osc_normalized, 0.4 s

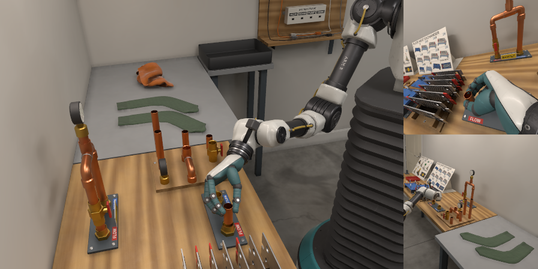R 681 -211 883, 50 67 -55, 80 -60 1, 16, tips 15 31 125, 21 61 125, 4 63 125, -13 57 121, -28 59 109. Base. Camera 1144 163 1447, -62 -60 -52, -68 74 -4

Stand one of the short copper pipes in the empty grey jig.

[-0.003, -0.003, -0.053, 0.000, 0.000, 0.000, 0.98, 0.000, 0.000, 0.000, 0.000, 0.000, 0.000, 0.000, 0.000, 0.000, 0.000, 0.000, 0.000, 0.000, 0.000, 0.000, 0.000, 0.000, 0.000]
